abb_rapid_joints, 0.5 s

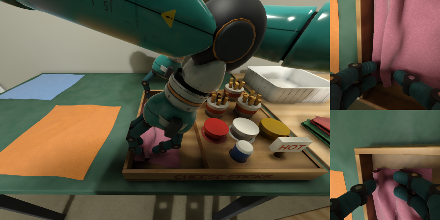R joints 65 16 -45 58 -111 76 -49, 542 39 41, 1 42 -91, 0 -91 -42, 23, tips 0 -21 146, 12 19 147, -12 19 147. L joints 85 18 -91 95 -101 98 6, 341 38 40, 1 42 -91, 0 -91 -42, 23, tips 0 21 146, 12 -20 147, -12 -19 147. Torso joints 487. Base. Head 0 40. Camera 193 0 273, 76 0 -64, 0 -100 0
T_ROB_R: MoveAbsJ [65.4,15.8,-44.6,58.1,-111.5,75.9,-48.5], vmax, fine, tool0;
T_ROB_R: g_MoveTo 23.0;
T_ROB_R: Set_thumb [0.0,-20.7,145.6];
T_ROB_R: Set_index [11.5,19.4,146.9];
T_ROB_R: Set_middle [-11.5,19.3,146.6];
T_ROB_L: MoveAbsJ [85.4,18.3,-90.9,94.7,-101.1,97.8,5.8], vmax, fine, tool0;
T_ROB_L: g_MoveTo 23.1;
T_ROB_L: Set_thumb [0.0,20.7,145.5];
T_ROB_L: Set_index [11.5,-19.5,146.6];
T_ROB_L: Set_middle [-11.5,-19.4,146.7];
Set_torso [486.6];
Set_base [0.0,0.0,0.0];
Set_head [0.1,40.1];

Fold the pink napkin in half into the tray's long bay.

T_ROB_R: MoveAbsJ [65.8,17.1,-44.3,60.4,-110.9,77.3,-47.3], vmax, fine, tool0;
T_ROB_R: g_MoveTo 28.2;
T_ROB_R: Set_thumb [0.0,-23.0,145.2];
T_ROB_R: Set_index [11.5,22.3,147.0];
T_ROB_R: Set_middle [-11.5,22.4,146.7];
T_ROB_L: MoveAbsJ [86.6,18.4,-89.8,95.3,-99.8,98.9,6.1], vmax, fine, tool0;
T_ROB_L: g_MoveTo 28.2;
T_ROB_L: Set_thumb [0.0,23.3,145.6];
T_ROB_L: Set_index [11.5,-22.1,146.8];
T_ROB_L: Set_middle [-11.5,-22.0,146.9];
Set_base [0.0,0.1,0.0];
Set_head [0.0,40.1];
